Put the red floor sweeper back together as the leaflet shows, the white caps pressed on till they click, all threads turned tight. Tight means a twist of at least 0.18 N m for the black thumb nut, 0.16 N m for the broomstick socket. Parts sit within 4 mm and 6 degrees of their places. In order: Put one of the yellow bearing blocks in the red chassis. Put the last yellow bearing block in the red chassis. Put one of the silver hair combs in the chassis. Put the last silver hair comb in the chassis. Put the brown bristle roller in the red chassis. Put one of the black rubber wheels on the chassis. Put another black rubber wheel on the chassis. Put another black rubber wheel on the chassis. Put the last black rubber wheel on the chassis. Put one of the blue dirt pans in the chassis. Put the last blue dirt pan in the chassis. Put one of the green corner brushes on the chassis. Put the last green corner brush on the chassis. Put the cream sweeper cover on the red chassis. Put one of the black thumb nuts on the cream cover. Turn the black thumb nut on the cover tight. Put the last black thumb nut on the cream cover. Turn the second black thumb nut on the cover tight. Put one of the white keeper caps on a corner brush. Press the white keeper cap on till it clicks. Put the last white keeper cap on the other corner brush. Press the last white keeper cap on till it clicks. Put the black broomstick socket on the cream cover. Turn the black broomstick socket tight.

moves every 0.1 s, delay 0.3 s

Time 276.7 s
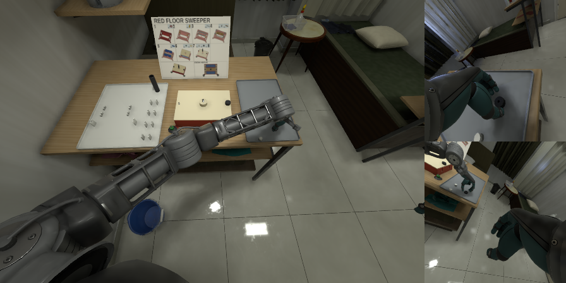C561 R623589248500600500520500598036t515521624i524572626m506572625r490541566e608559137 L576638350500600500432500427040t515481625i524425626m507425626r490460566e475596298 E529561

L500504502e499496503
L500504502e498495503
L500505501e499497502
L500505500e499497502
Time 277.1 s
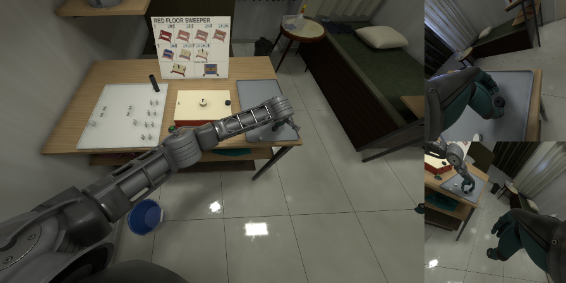C561 R623588248500600500520500598036t515521624i524572626m506572625r490541566e608559137 L576639351500600500432500427040t515481625i524425626m507425626r490460566e475595299 E529561

L500505500e498498501
L500504500e499498501
L500504500e499499501
L500503500
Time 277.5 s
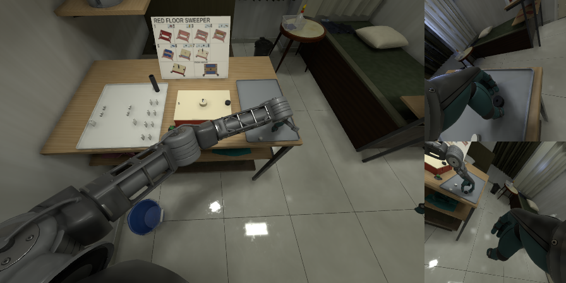C561 R623588248500600500520500598036t515521624i524572626m506572625r490541566e608558137 L576640351500600500432500427040t515481625i524425626m507425626r490460566e474593300 E529561

L500503500
L500503499
L500503499e499497502
L500503500e499495503
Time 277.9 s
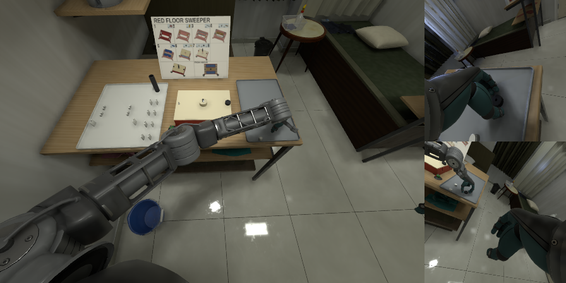C561 R623588248500600500520500598036t515521624i524572626m506572625r490541566e608559137 L576642351500600500432500427040t515481625i524425626m507425626r490460566e474593300 E529561

L500500500e500500500
L499500500e500504498
hold
hold
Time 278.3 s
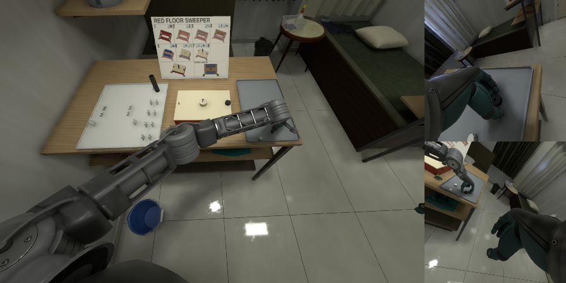C561 R623588249500600500520500598036t515521624i524572626m506572625r490541566e608559137 L576643351500600500432500427041t515481625i524425626m507425626r490460566e474592300 E529561

hold
hold
L501499500
L501498500t500493500i500506500m500506500
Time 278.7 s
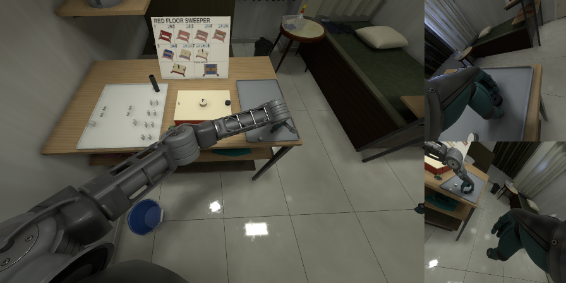C561 R623589248500600500520500598036t515521624i524572626m506572625r490541566e608559137 L576643351500600500432500427040t515481625i524425626m507425626r490460566e474593300 E529561

hold
Lt500493500i500506500m500506500
Lt500494500i500506500m500506500
Lt500495500i500506500m500506500
Lt500498500i500506500m500503500
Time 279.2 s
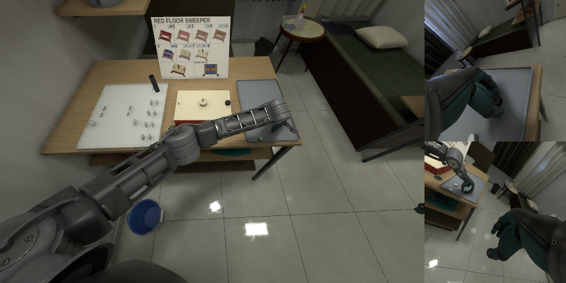C561 R623589248500600500520500598036t515521624i524572626m506572625r490541566e608559137 L576642351500600500432500427029t515475625i524431626m507431626r490460566e474593300 E529561

Lt500500499i500506499m500500499
Lt500495498i500502499m500503498
Lt501489497i499502499m500505498r500500499
Lt501487497i499502499r500500497
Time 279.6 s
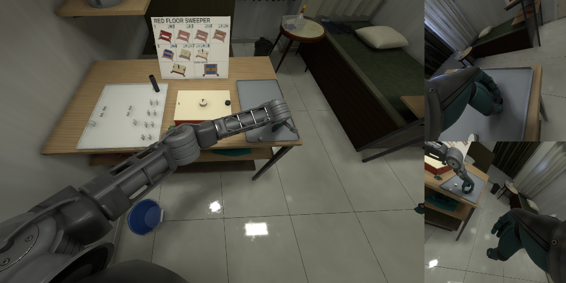C561 R623589248500600500520500598036t515521624i524572626m506572625r490541566e608559137 L576642351500600500432500427023t515474625i524437626m507434626r490460566e474593300 E529561

Lt501489498i499504499m499506499
Lr500500497
Lt501491498r500500497
Lm500506498
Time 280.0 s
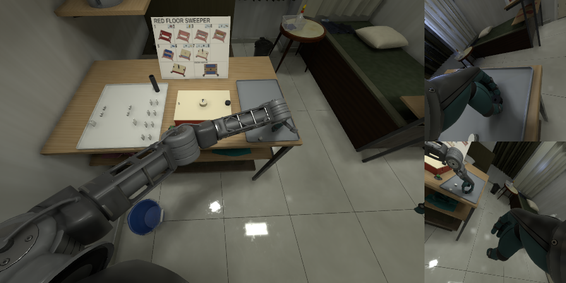C561 R623589248500600500520500598036t515521624i524572626m506572625r490541566e608559137 L576642351500600500432500427021t515471624i524437625m507434626r490460564e474593300 E529561

Lt500490498r500500497
L500498500
L499490500r500499497
L496481501500499500500m500507497
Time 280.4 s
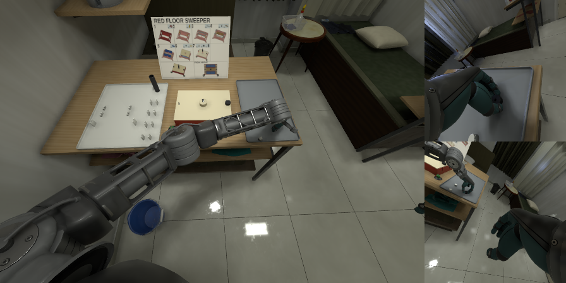C561 R623589248500600500520500598036t515521624i524572626m506572625r490541566e608559137 L576642351500600500432500427020t515471625i524437625m506435626r490460560e474593300 E529561

L485476504500493500500t500489497
L470476508500487500500r500499499
L456480511500482500500t500488497i499505499
L447485512500478500500t500487496m500508497r500499499
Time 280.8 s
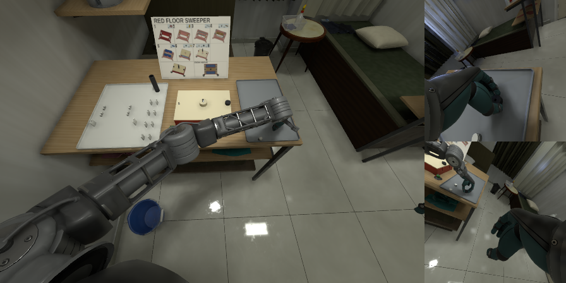C561 R623588248500600500520500598036t515521624i524572626m506572625r490541566e608559137 L575637351500600500433500426020t515471625i524437625m506435626r490459557e471592302 E529561

L444489513499476501500r500499499e461505515
L443491513499475501500e463503513
L443491514500475501500e465502510
L443492514500475500500e467503507
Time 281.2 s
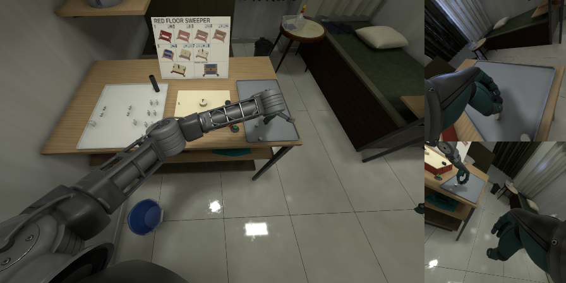C561 R623589248500600500520500598036t515521624i524572626m506572625r490541566e608559137 L557629355501600501456501410020t515471625i523437626m507435626r490458556e456595309 E529561

L443492514499475500500e469503505
L443492514499475501500e470501504
L443492514499475501500e472499504
L443492514500475501500
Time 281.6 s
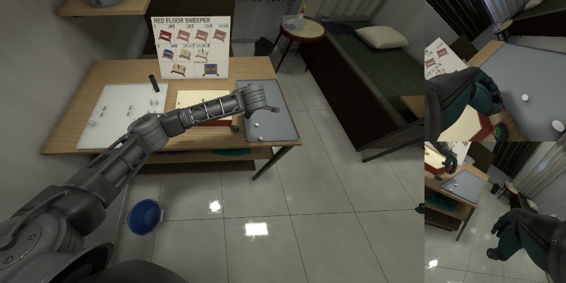C561 R623588248500600500520500598036t515521624i524572626m506572625r490541566e608558137 L531625361501600501494501400020t515471624i523437626m507435626r490457556e441596312 E529561

L442492514500475501500
L443492515500475501500
L443492515499475500500
L443492514499476500500e475496500
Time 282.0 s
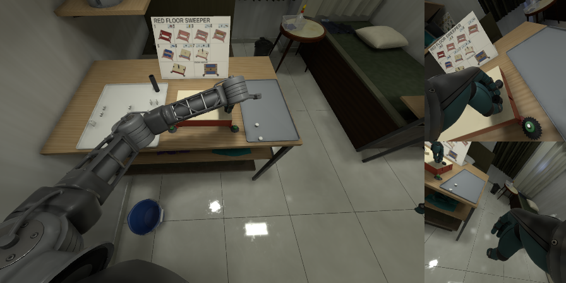C561 R623588248500600500520500598036t515521624i524572626m506572625r490541566e608559137 L510622366500600501525501403020t515471624i523437626m507435626r490457556e429596313 E529561

L443492514500476501500e471484503
L444493514500476501500e468470506
L444494514500475500500e466463505
L444497513499476500500e469466502
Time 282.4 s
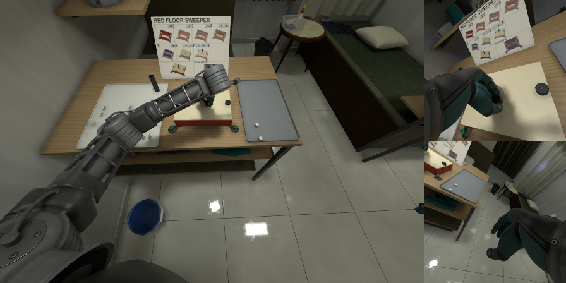C561 R623588248500600500520500598036t515521624i524572626m506572625r490541566e608559137 L486619372501600500557500418020t515471624i523437626m507435626r490457556e418594314 E529561

L451504511499479500500e477479499
L461511509499483500500
L477517505500490500500
L490517502500495501500
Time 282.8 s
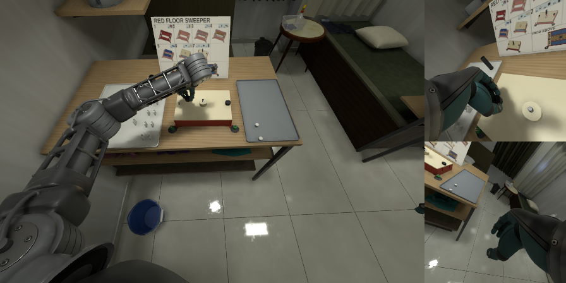C561 R623588248500600500520500598036t515521624i524572626m506572625r490541566e608559137 L463617377500600500581500442020t515471624i523437626m507435626r490457556e406581314 E529561

L498511501
hold
hold
L500500500
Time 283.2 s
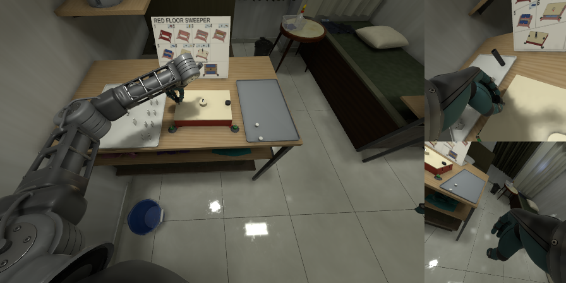C561 R623588248500600500520500598036t515521624i524572626m506572625r490541566e608559137 L455623379500600500589500454020t515471624i523437626m507435626r490457556e404583313 E529561

hold
L501500500
L501500501
L502501502
L502501502
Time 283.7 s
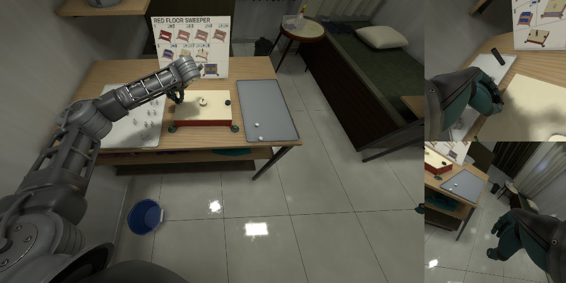C561 R623588248500600500520500598036t515521624i524572626m506572625r490541566e608559137 L455623379499600500588501453020t515471624i523437626m507435626r490457556e404583313 E529561

L502502501
L501502500
L500503500
L500503500
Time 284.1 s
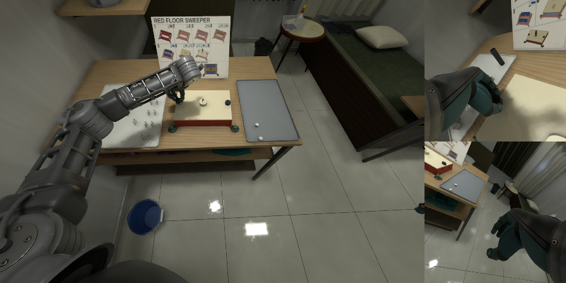C561 R623588248500600500520500598036t515521624i524572626m506572625r490541566e608559137 L455624380499600500589501453020t515471624i523437626m507435626r490457556e405583314 E529561

L500503500
L500502500
L500502500
L500503500
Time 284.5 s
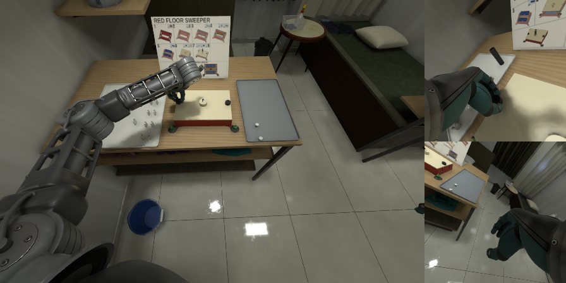C561 R623588248500600500520500598036t515521624i524572626m506572625r490541566e608559137 L455625380499600500588501453020t515471624i523437626m507435626r490457556e405584313 E529561

L500504500
L500503500
L500503500t500488497i500505498m499509496
L500503500
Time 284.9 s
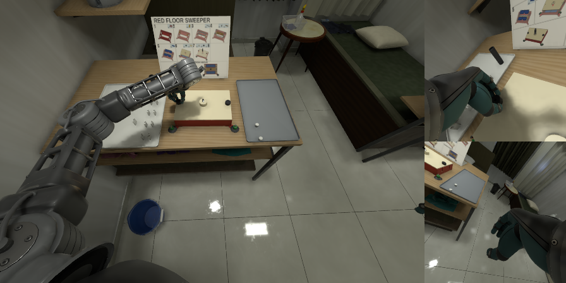C561 R623588248500600500520500598036t515521624i524572626m506572625r490541566e608559137 L455626380499600500588501453020t515471624i523437626m507435626r490457556e405584313 E529561

hold
L500502500
hold
L500500500
